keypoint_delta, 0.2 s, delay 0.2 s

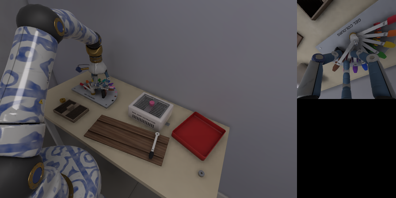R -229 497 691, 2 100 -2, 6 2 100, 25, tips 0 -21 146, 17 10 146, -17 10 147. Base. Camera 1323, 6 64 77, 100 -9 0

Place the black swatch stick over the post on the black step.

R526458473492501505507500493t500503500i498498500m503498499 B500500500
